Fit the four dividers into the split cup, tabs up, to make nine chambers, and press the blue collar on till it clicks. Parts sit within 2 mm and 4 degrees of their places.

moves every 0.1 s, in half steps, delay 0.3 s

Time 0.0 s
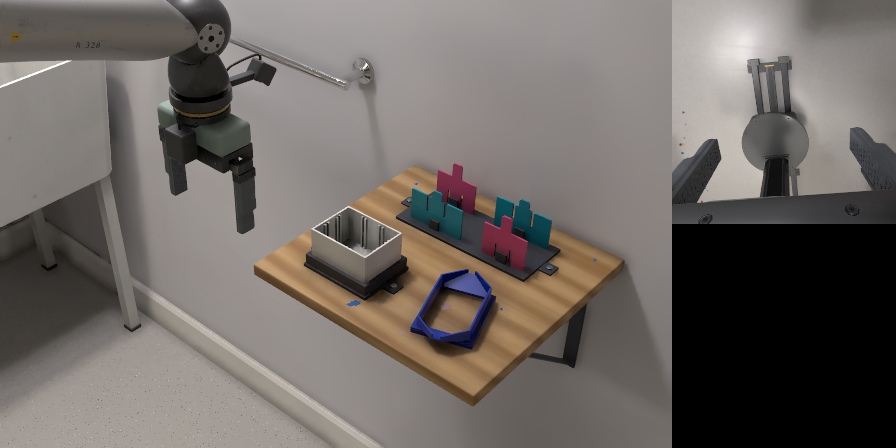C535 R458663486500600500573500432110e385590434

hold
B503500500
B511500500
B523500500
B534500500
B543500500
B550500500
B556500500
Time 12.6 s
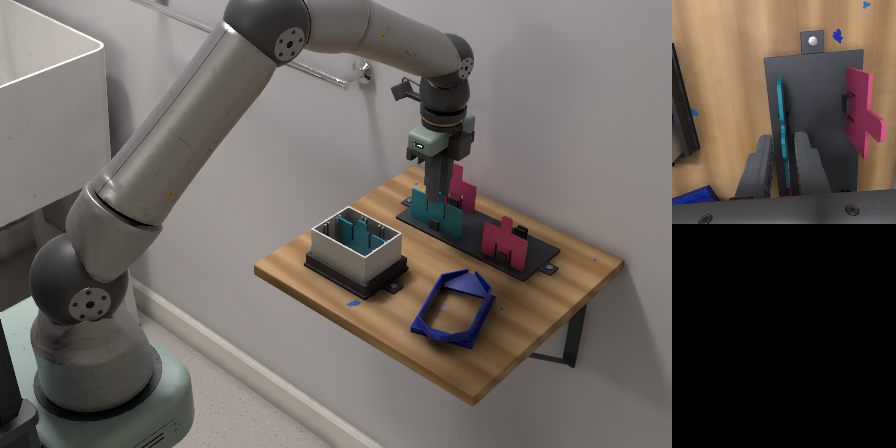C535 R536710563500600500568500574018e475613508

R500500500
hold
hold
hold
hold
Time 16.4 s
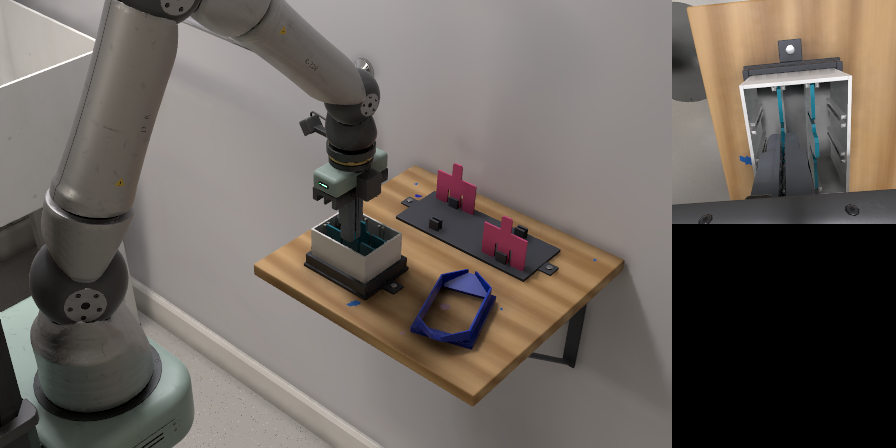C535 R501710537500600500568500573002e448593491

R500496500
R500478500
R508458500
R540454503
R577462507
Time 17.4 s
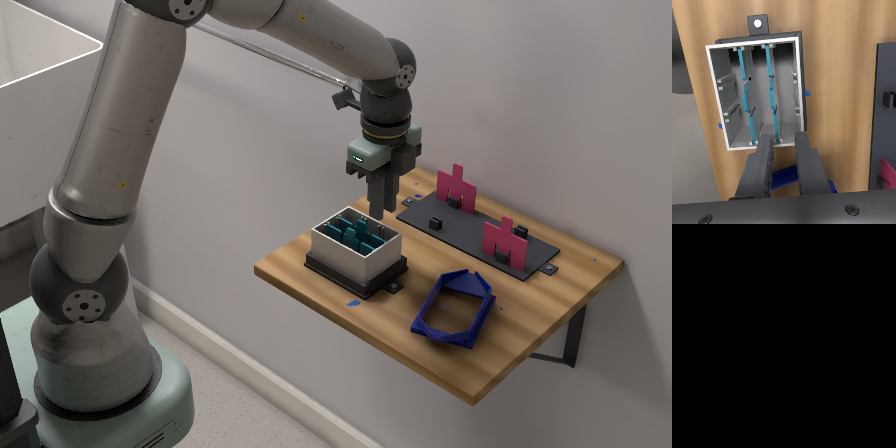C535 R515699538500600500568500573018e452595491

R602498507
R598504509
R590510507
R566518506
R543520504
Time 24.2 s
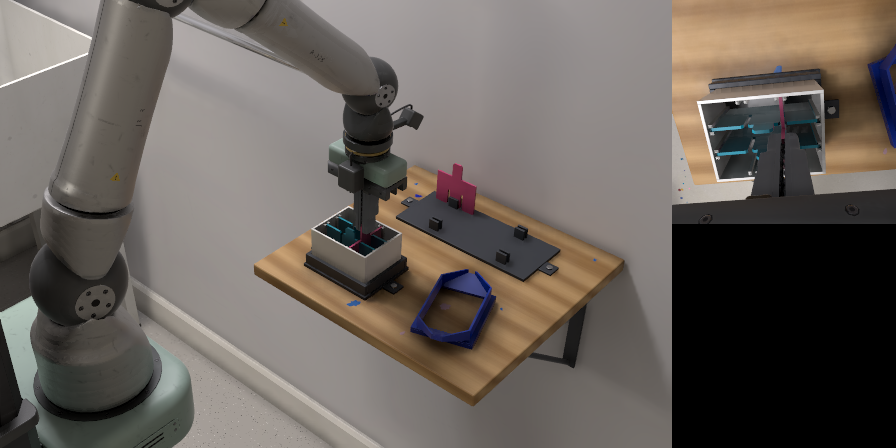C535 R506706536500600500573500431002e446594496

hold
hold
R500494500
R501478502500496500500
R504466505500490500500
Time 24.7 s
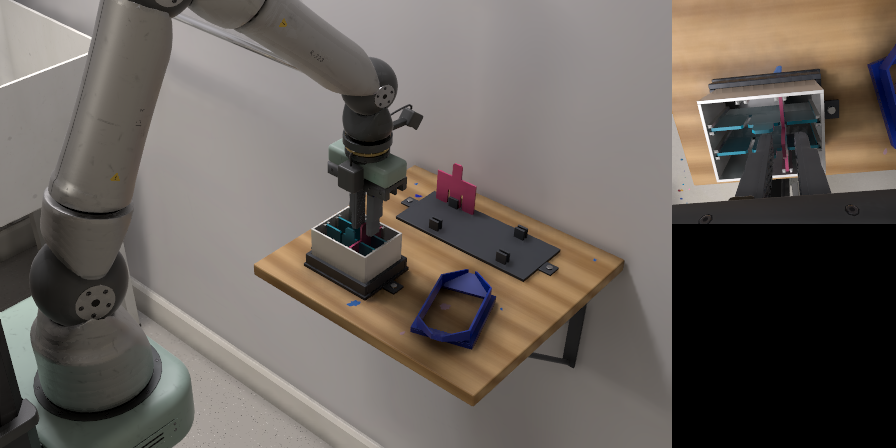C535 R506706536500600500573500431018e446593496

R515468514500480500500
R524476524500470500500
R528484531500466500500
R531488535500466500500
R533492534500466500500
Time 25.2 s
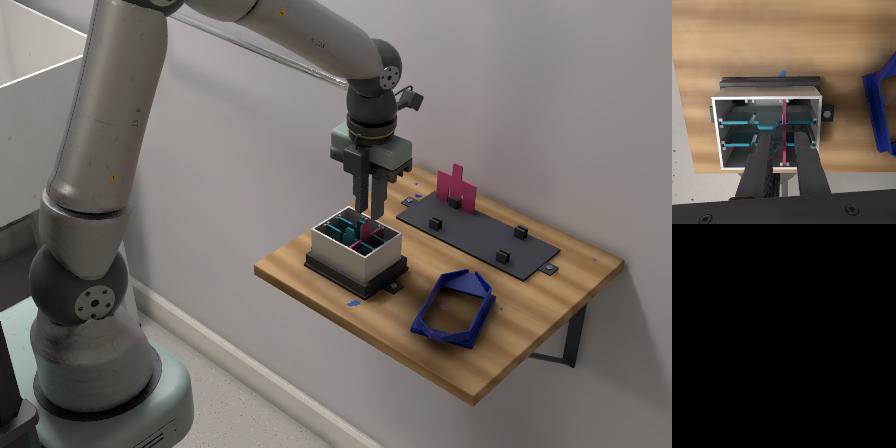C535 R509700538500600500580500440018e445593495

R531494535500464500500
R531494535500464500500
R531496535500464500500
R531496535500464500500
R531496535500466500500
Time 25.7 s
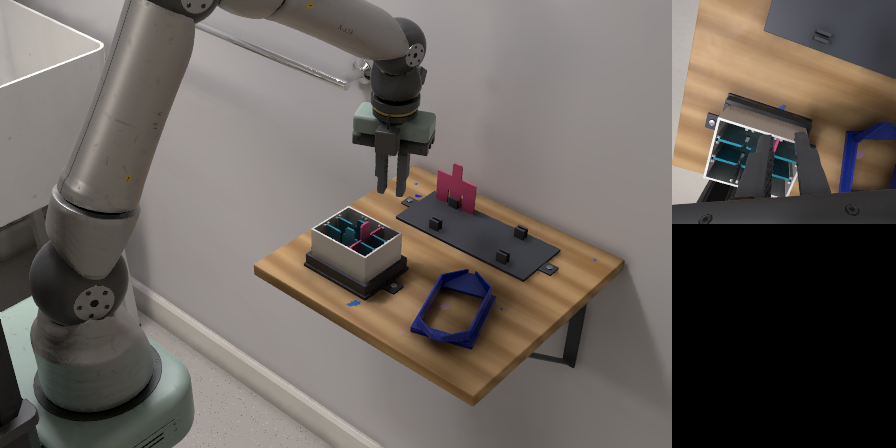C535 R517697548500600500596500471018e452596499

R532498537502466499500
R534500536502464499500
R533500534500464500500
R531500535500466500500
R531502535502466499500
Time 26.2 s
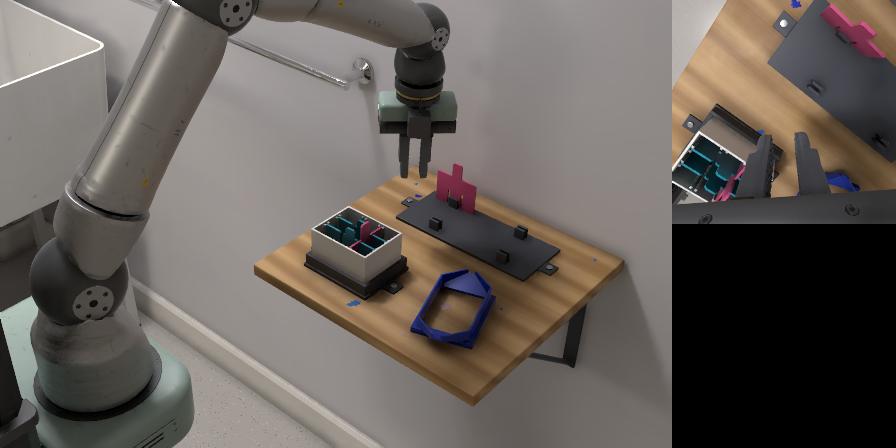C535 R526696558500600500600500505018e461602504

R531504535502464499500
R533504534500466500500
R531504535499466498500
R531506535502464499500
R531508535502464499500
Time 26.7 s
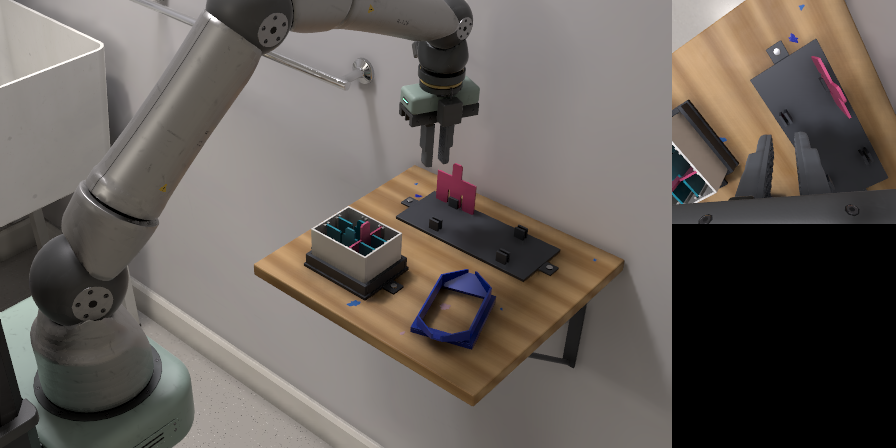C535 R535696568499600500592501539018e470610509

R530512531500468500500
R523514529500472500500
R516516518500478500500
R509514510500486500500
R503506503501492498500
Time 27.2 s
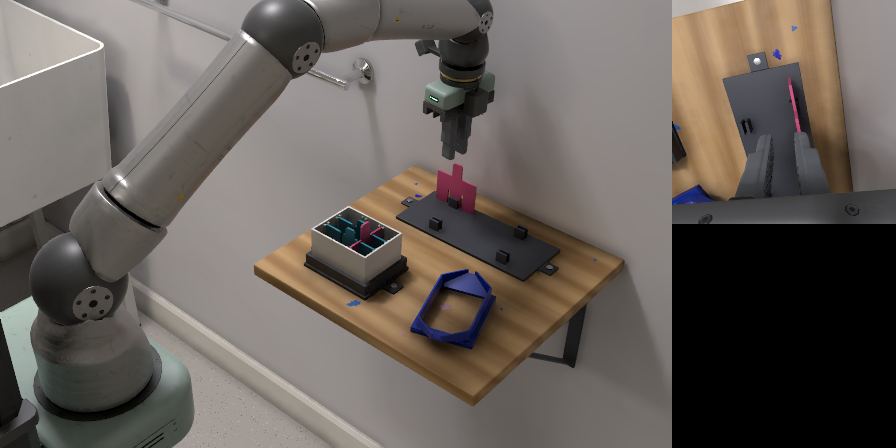C535 R544698577499600500575501566018e479621515

hold
R499500498500500500500
hold
hold
R500512500
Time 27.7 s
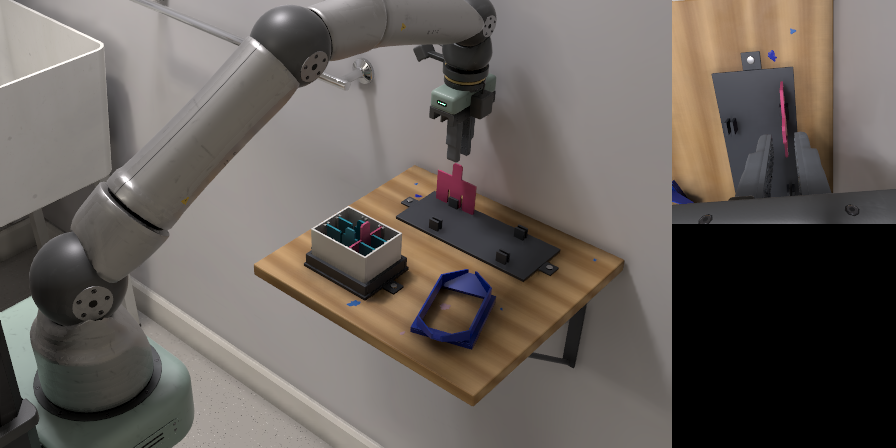C535 R545701579500600500568500574018e481624517

R502526499
R502530499
R500526500
R500514500
R500504500
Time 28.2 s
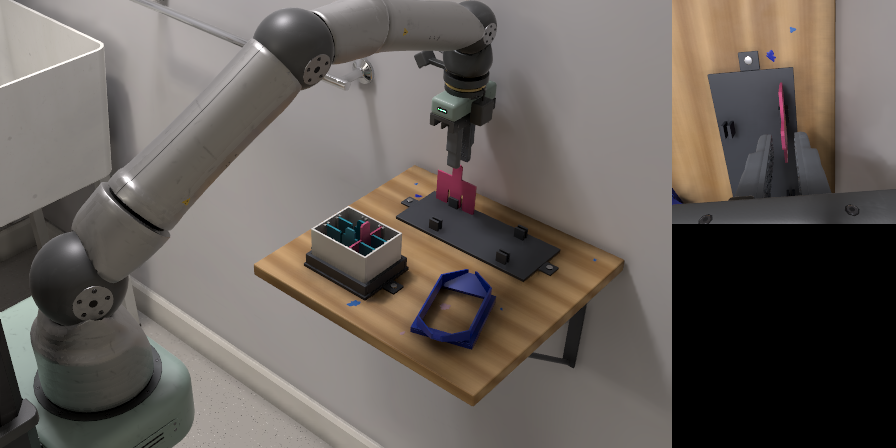C535 R545704579500600500568500574018e482625517

hold
R500500500500502500482
hold
R500500500500500500500
hold
hold
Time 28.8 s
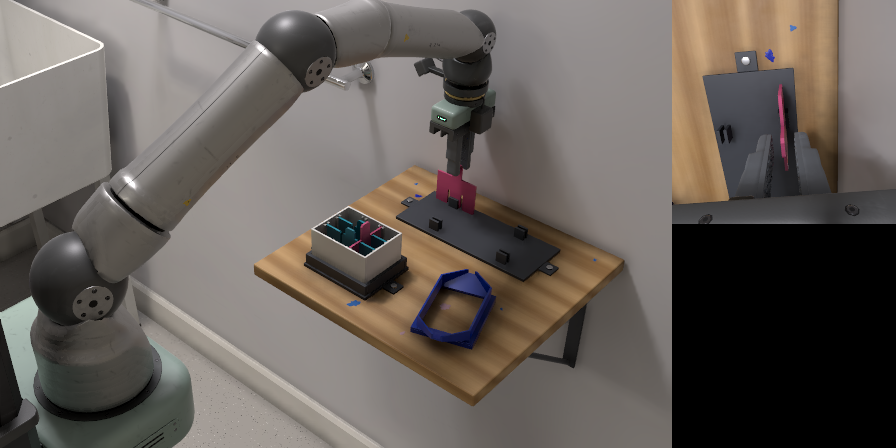C535 R545707579500600500568500573012e483626517

hold
R500474500
R498452499500502500500
R489452491500514500500
R481464485500528500500
R472470477500534500500
R467476474500534500500
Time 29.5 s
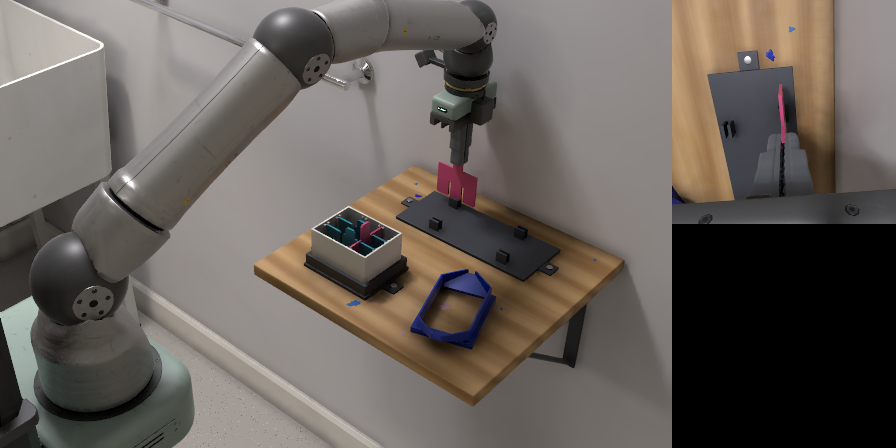C535 R545702578500600500569500573002e482625517

R464480471498536501500
R464482471498536501500
R464482471500536500500
R464484469501536502500
R462484470500536500500
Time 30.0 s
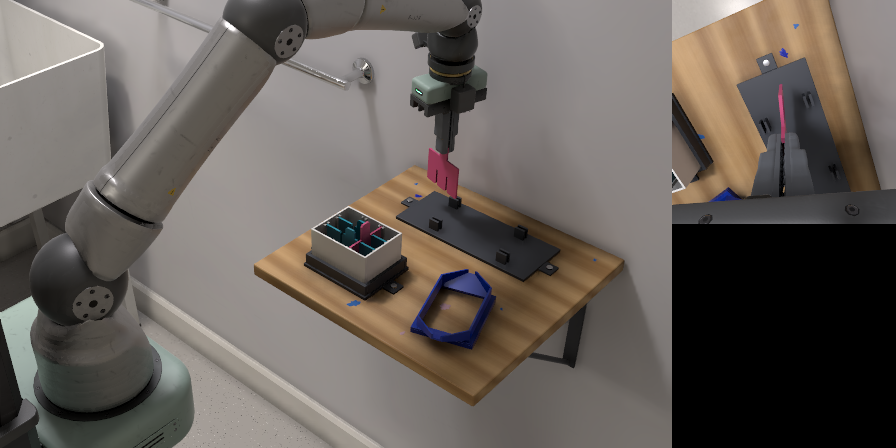C535 R537694572500600500588500548002e473614512

R462486470500536500500
R462486470500536500500
R462488471499534502500
R462488471499534502500
R464490469500536500500
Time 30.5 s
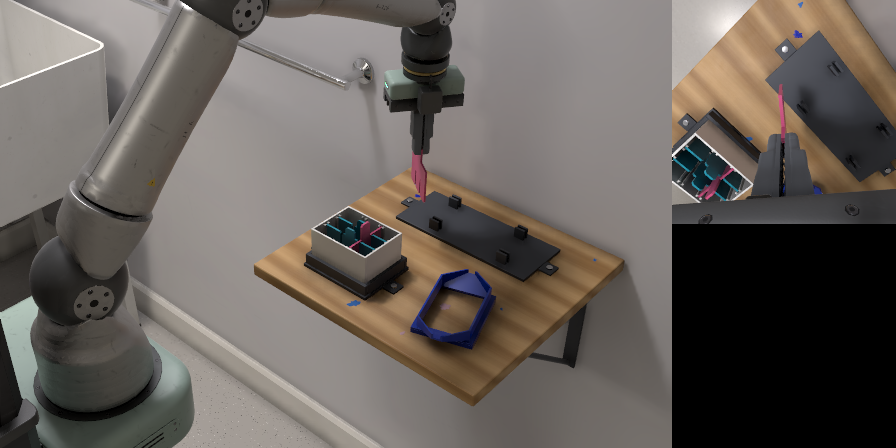C535 R527689564500600500599499514002e462604506

R461490468500536500500
R461490468500536500500
R462492470500536500500
R462492470498536501500
R462494470498536501500
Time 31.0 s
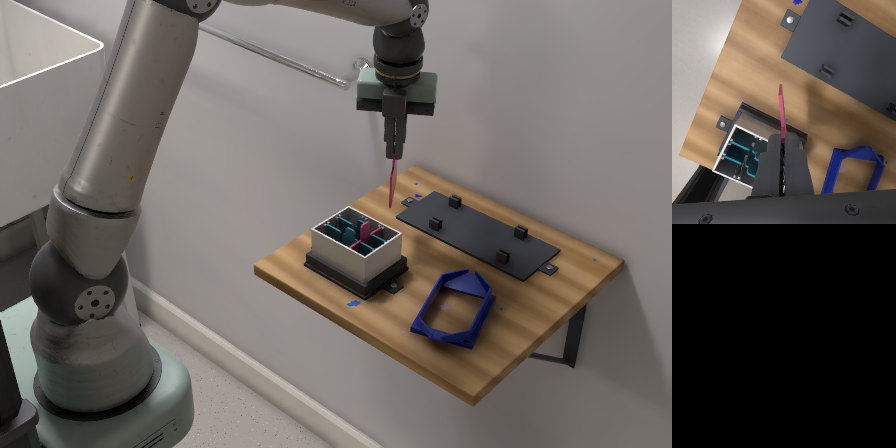C535 R516686555500600500598500480002e451596500

R462496470500534500500
R464500471500532500500
R469504474500530500500
R477510480501524502500
R486512487501518502500
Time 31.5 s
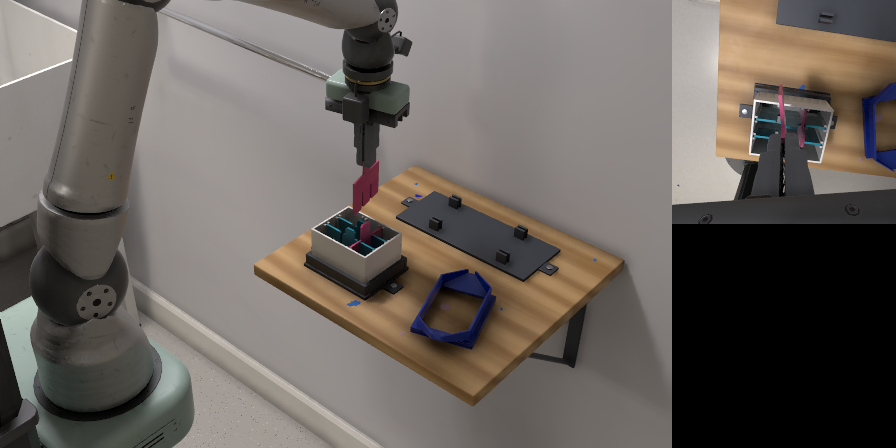C535 R506685546500600500585500447002e440591494

R494506495
hold
R500500500
hold
R500502500
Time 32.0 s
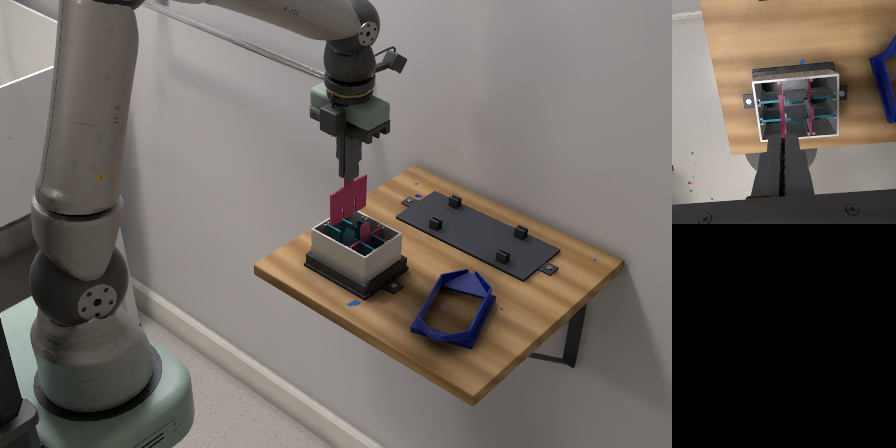C535 R500687542500600501573501431002e436590491

R500514500
R500526500499500498500
R500528500
R499526498
R500530500
R500536500
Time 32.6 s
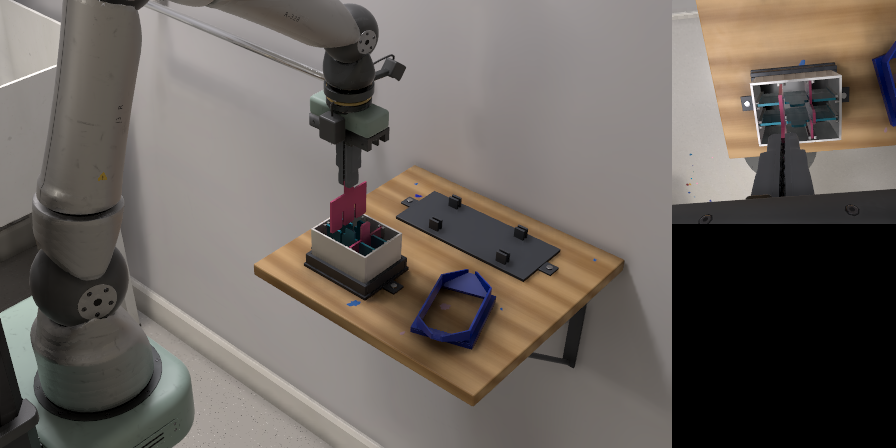C535 R500690542500600500573500432002e437590492

R500546500
R500550500
R500542500
R500528500
R500514500
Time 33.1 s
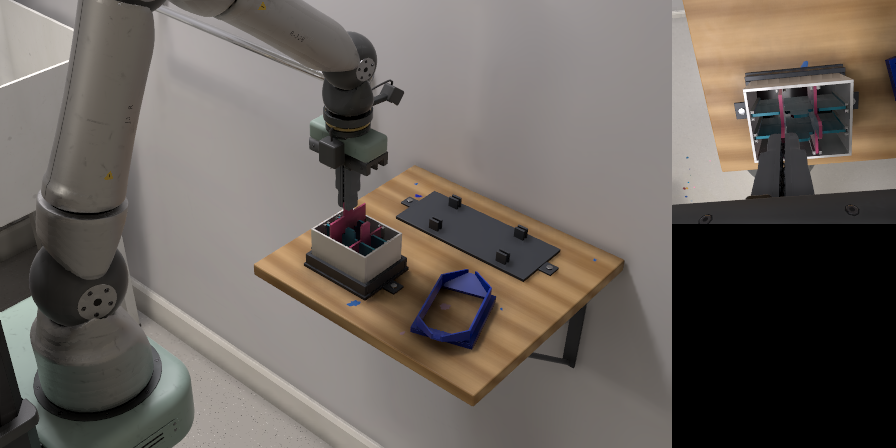C535 R500701542500600500573500432002e440592494

R500504500
hold
hold
R500502500500500500516
hold
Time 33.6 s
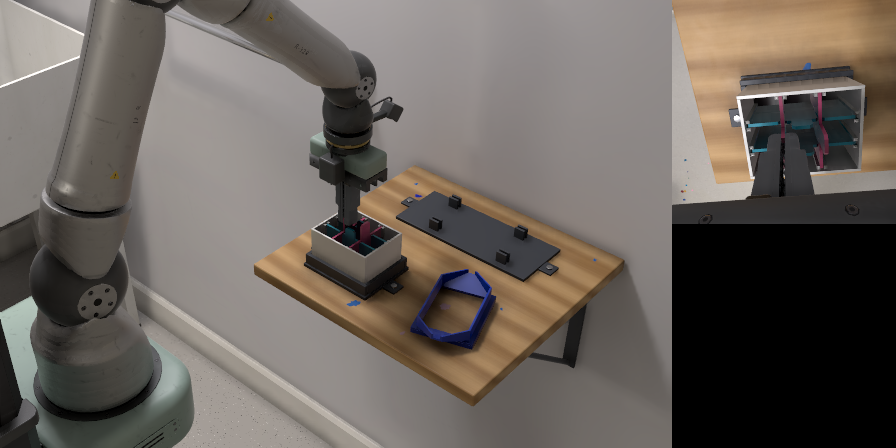C535 R500706542501600500573500432002e443593497

R500500500
hold
R500488500
R501470498500498500500
R517462487500494500540
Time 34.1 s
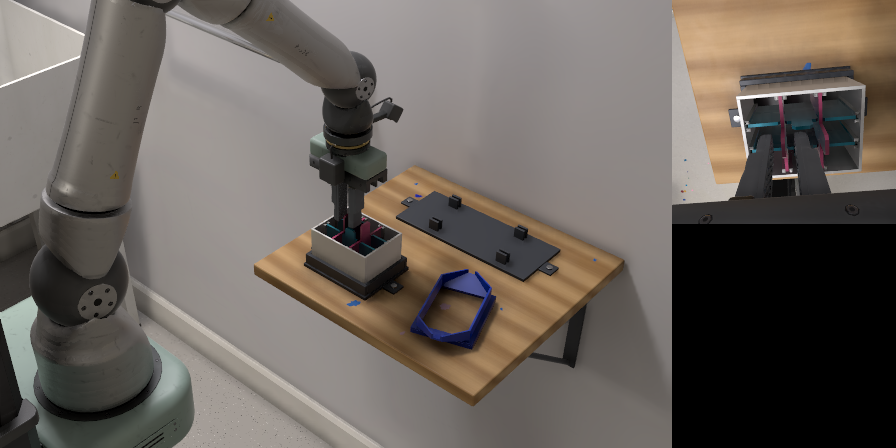C535 R500706542501600500573500432018e443593497

R542470467500490500540
R561486451500488500540
R569498442500486500540
R572508441498484501540
R574514441498484501520
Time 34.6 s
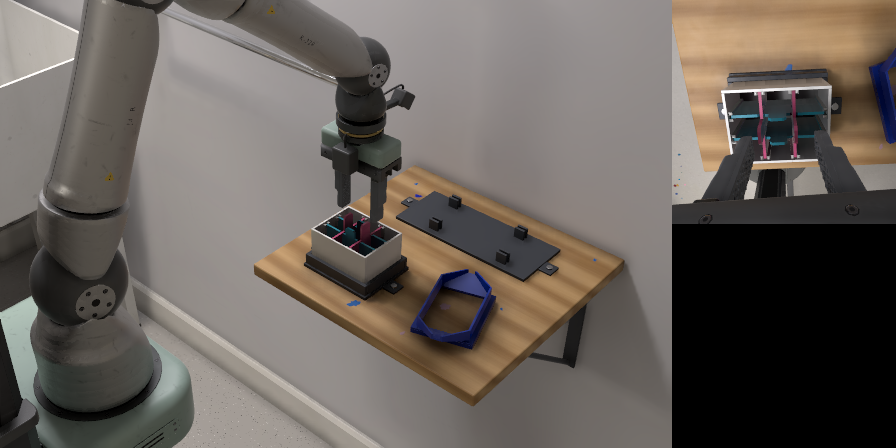C535 R506699537501600500577500436060e442592494

R570518442500484500500
R569524442502484499500e552520485
R565532445500484500500
R557538452500486500500
R540540467499490498500
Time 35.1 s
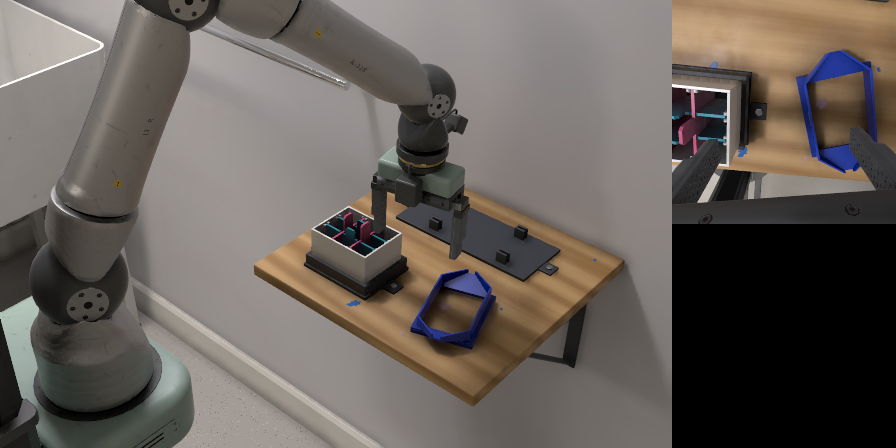C535 R526702520500600500586500448110e453595492

R523536481499492498500
R510526493
R503510497500498500500
R500500500
hold
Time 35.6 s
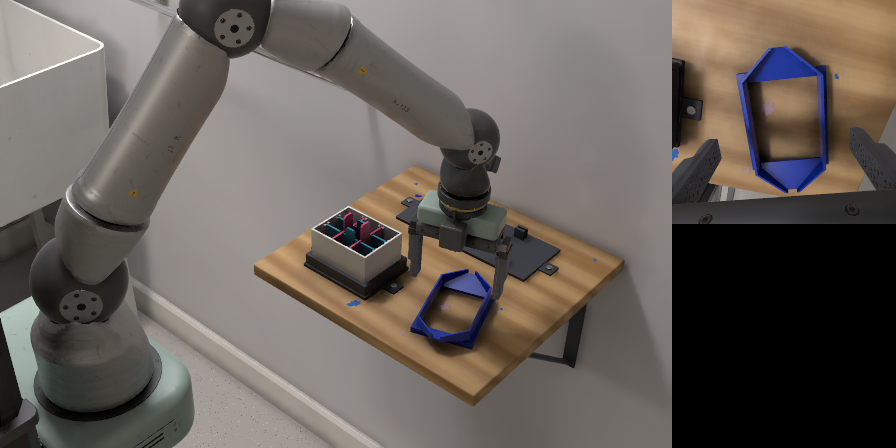C535 R538712510500600500591500458110e466602490

hold
R500520500500500500490
R500540500
R500546500
R498538499
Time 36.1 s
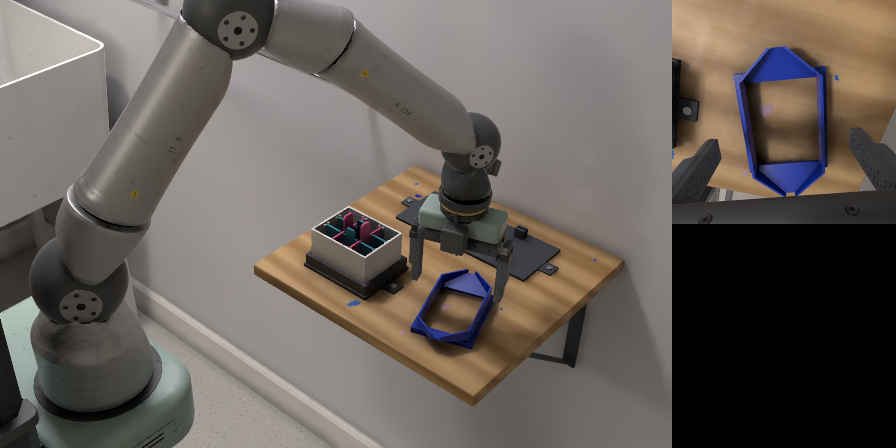C535 R538713510500600500591500458107e467602490

R499522498
R500508500
hold
R500500500500500500472
hold
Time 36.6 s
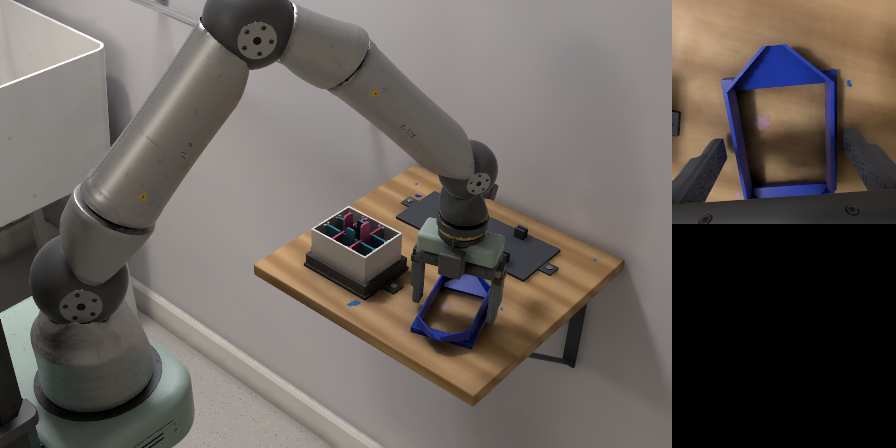C535 R538723510500600500591500459100e472605491

hold
hold
hold
R500498500500500500493
hold
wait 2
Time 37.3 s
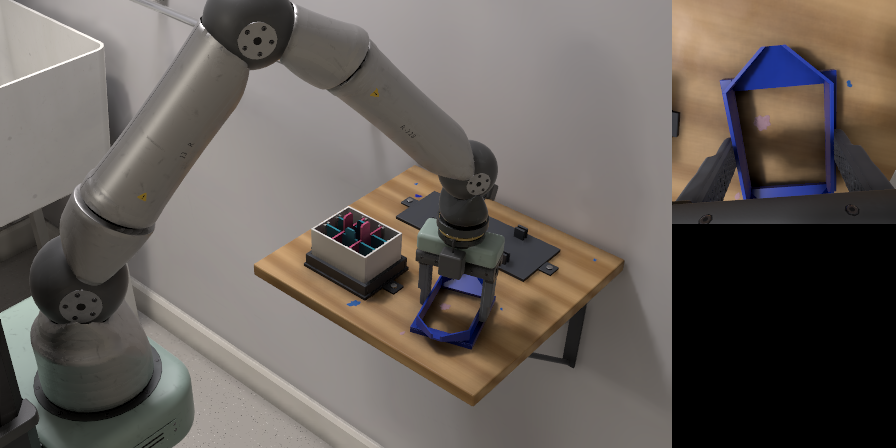C535 R538723510500600500591500459077e472606491

R500482500499496498500
R499462502499490498500
R493450506500478500500
R492446507500470500500
R483444513500466500500
R477446519499462498500
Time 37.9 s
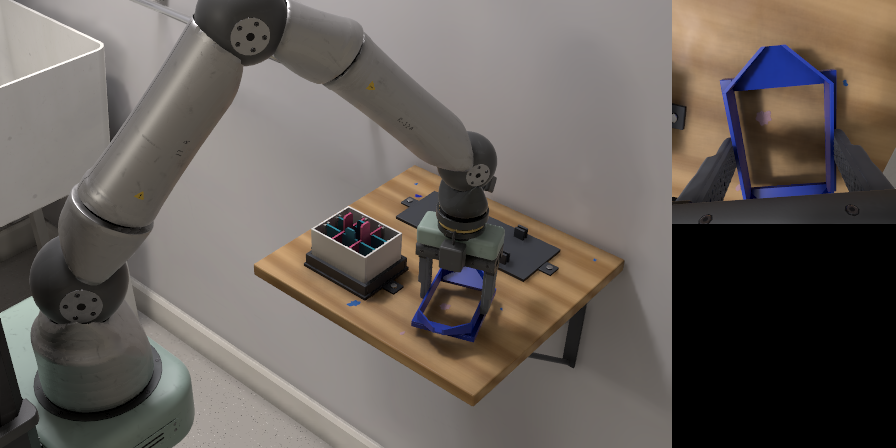C535 R537719510501600500592499462077e469604490

R470452526498462499500
R465458529498462501500
R460464533500462500500
R458468533500464500500
R456474536499464498500
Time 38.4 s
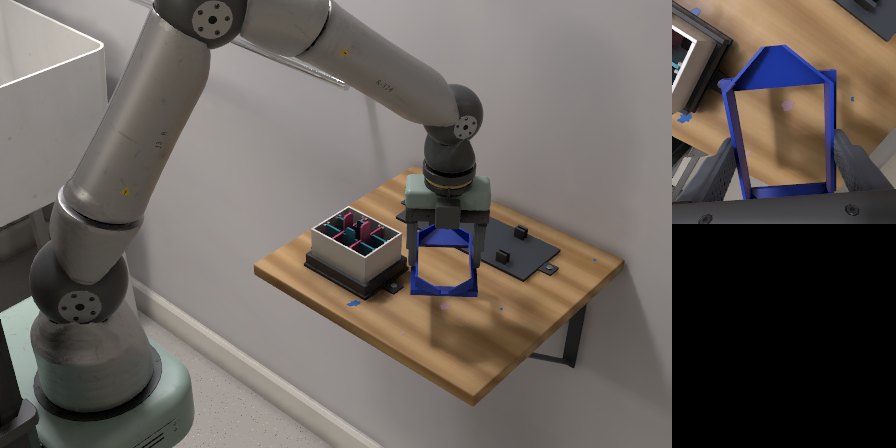C535 R532704515502600499600498495077e459598488

R454480536499462498500
R452484537500462500500
R451488539500462500500
R452492541500462500500
R451498539500464500500
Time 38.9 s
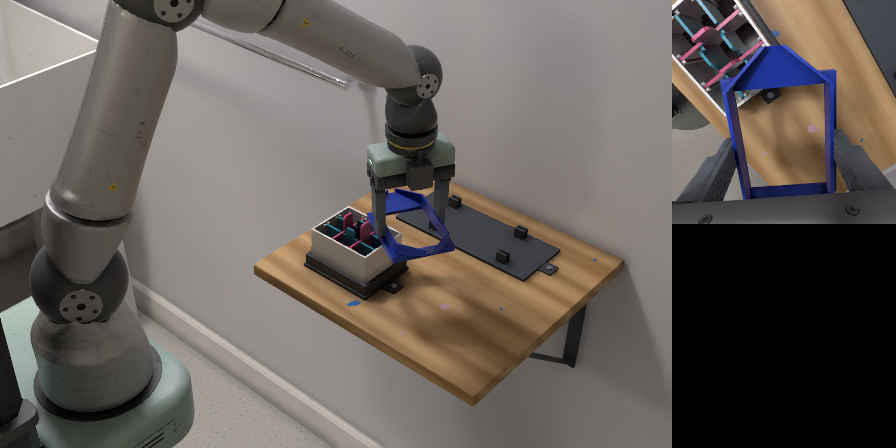C535 R520696525503600500595497531077e448593487

R454504536499466498500
R460510533499468498500
R471514523500474500500
R483516513500482500500
R493512506500492500500
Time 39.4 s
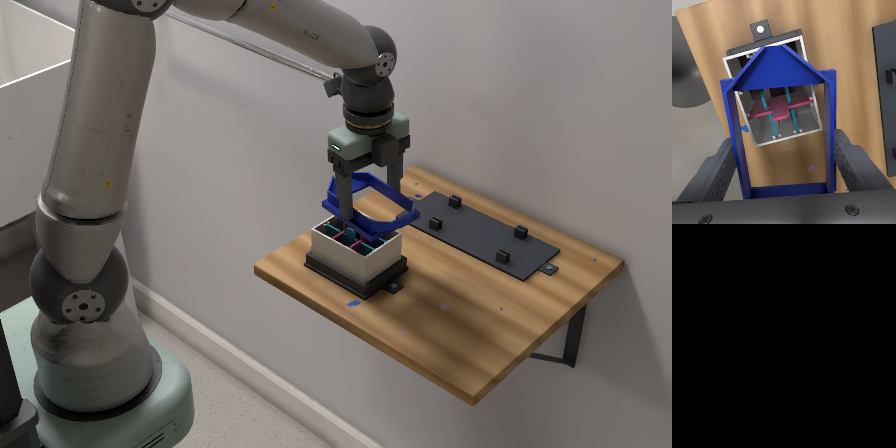C535 R507694535504600500578496563077e441591488

hold
hold
hold
R502514499
R502528499
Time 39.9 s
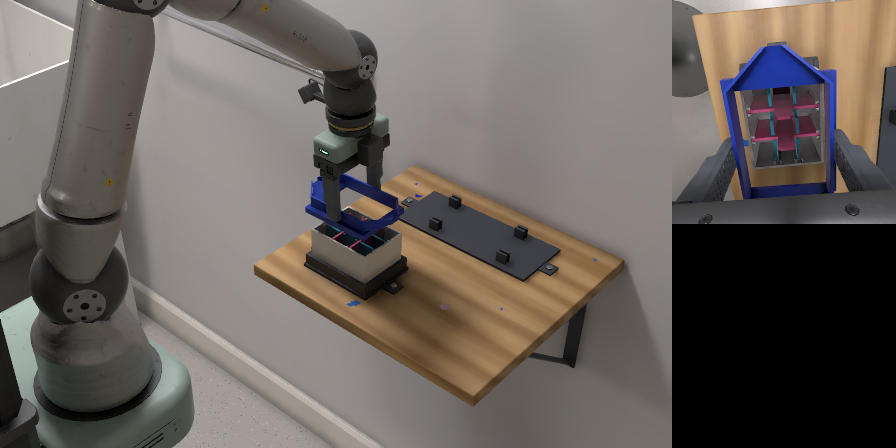C535 R502697539504600501568496573077e441591489

R502532499
R499528498
R500520500
R500514500
R504508501
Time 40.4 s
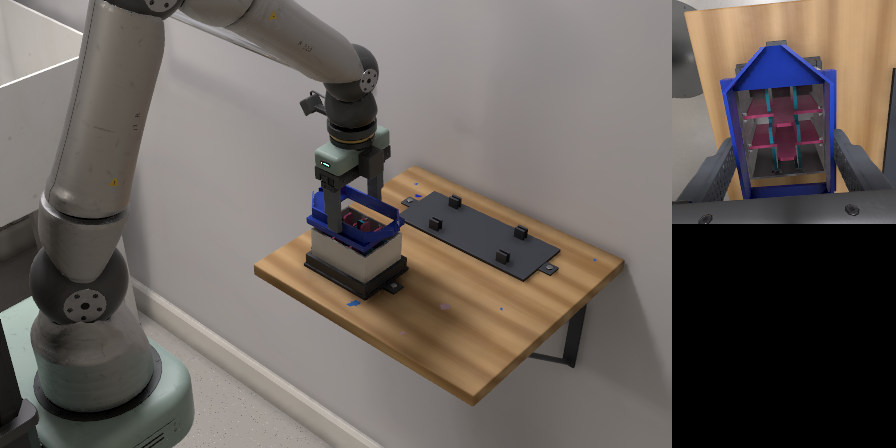C535 R503703539504600501568497573077e444592490

R506502500
R506502500499500502500
R502502499499500504500
R502502499499500504500
R500502500499500504500
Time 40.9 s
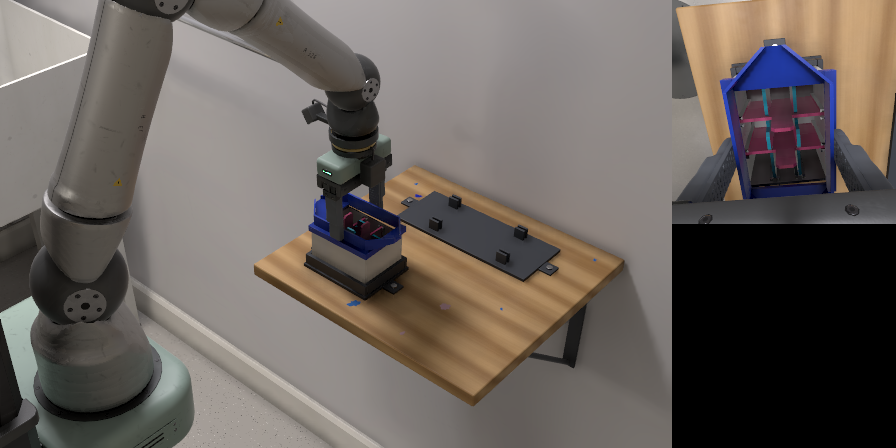C535 R503706539504600500568497573077e446593491

R500504500
R500504500
hold
hold
hold
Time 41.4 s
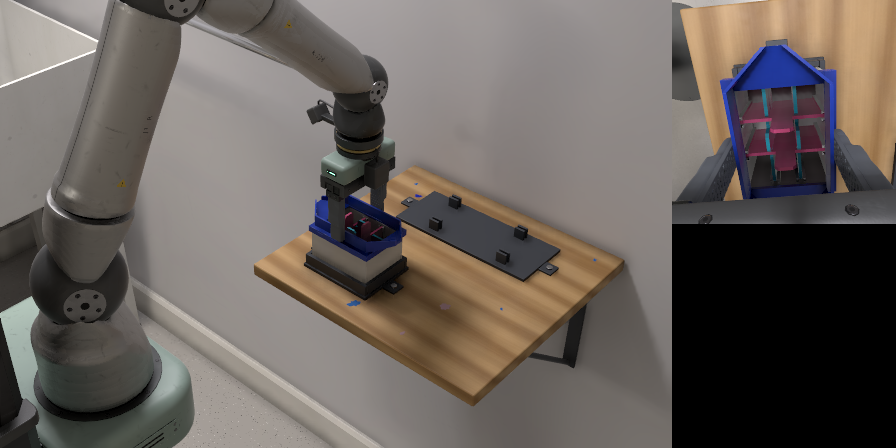C535 R503707539500600500568500573077e449594491

R498504501
R498510501
R500512500
R500516500
R500520500
R500522500
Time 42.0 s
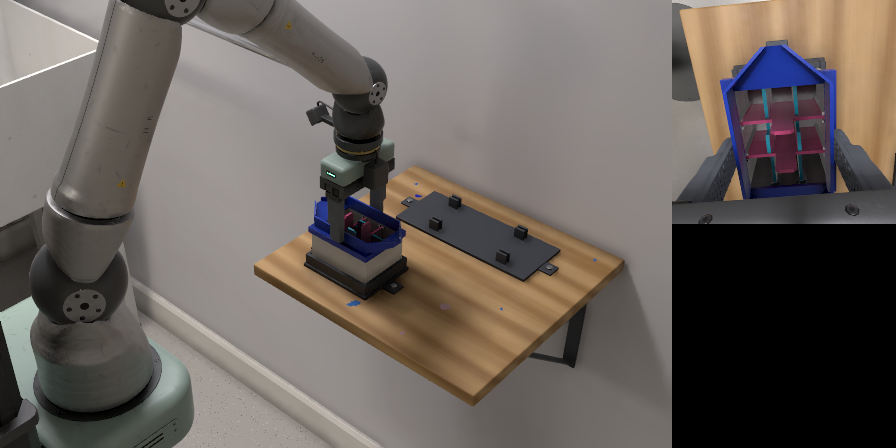C535 R503707539500600500568500573077e449594491

hold
hold
R500512500
R500504500
R500498500
R500494500
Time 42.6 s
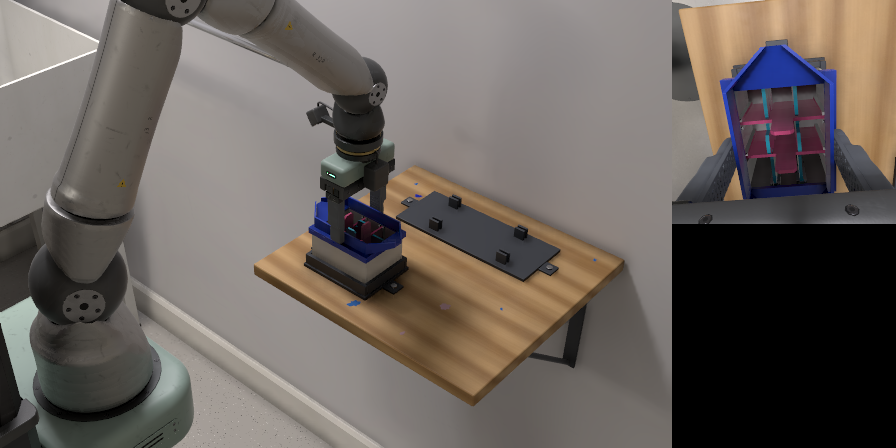C535 R503707539500600500568500573077e450594492

hold
hold
hold
R500502500
R500506500500500500533
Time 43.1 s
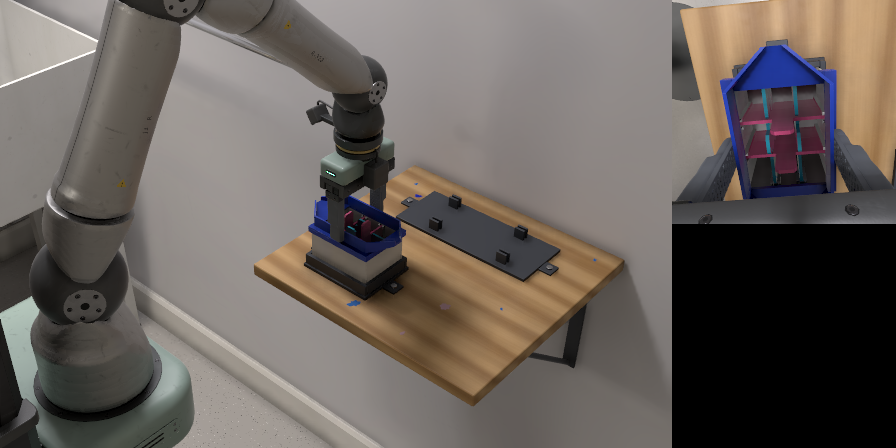C535 R503707539500600500568500573077e449594491

hold
hold
hold
R500496500
R500480500
R500458500
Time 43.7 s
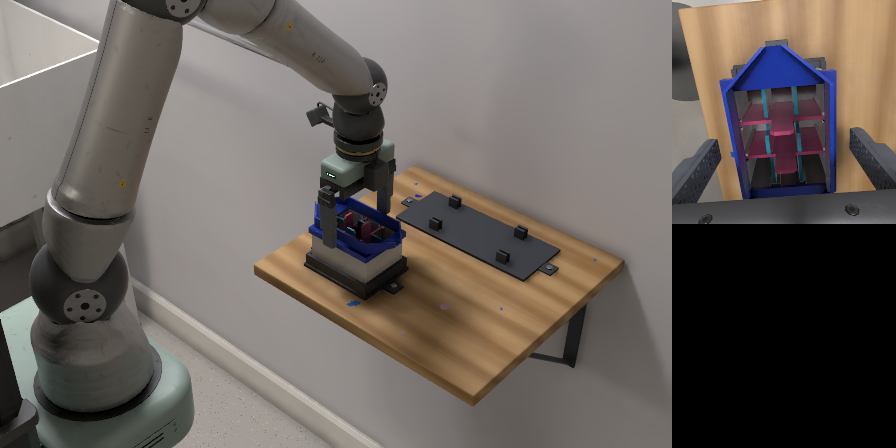C535 R503707539500600500568500573110e449594492

R497436497
R491420492
R485418484
R479428477
R481444478
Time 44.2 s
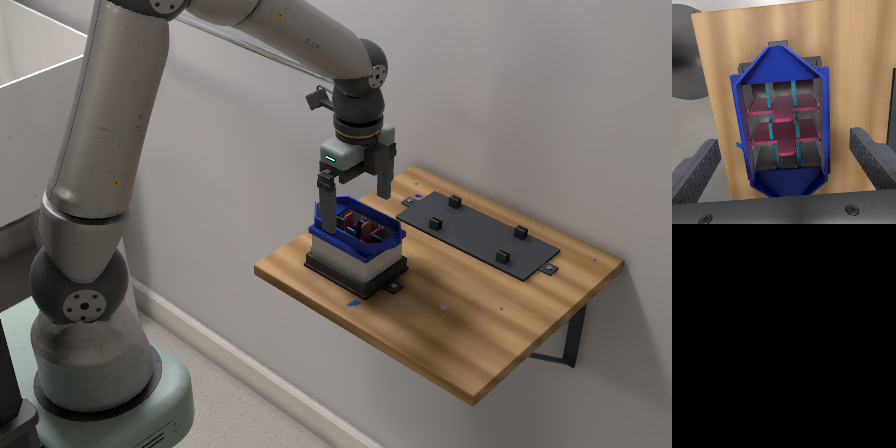C535 R503698539500600500568500573110e444592489

R485462484
R491482492
hold
hold
hold
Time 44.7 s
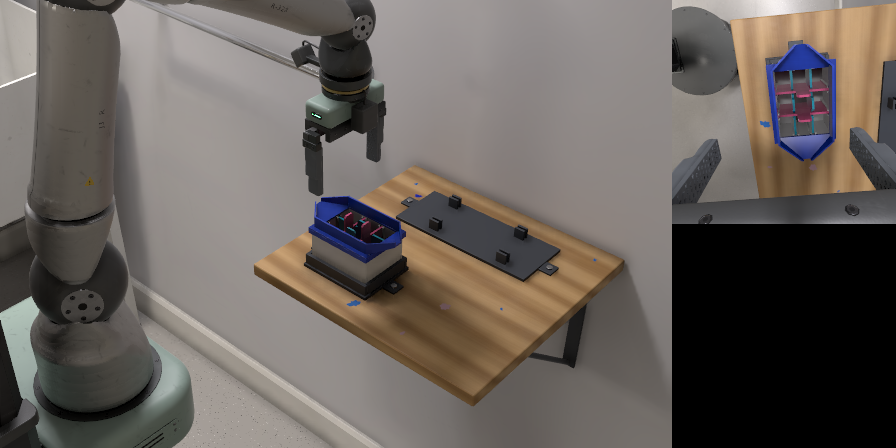C535 R498681534501600500568500573110e430588484

hold
hold
hold
hold
hold
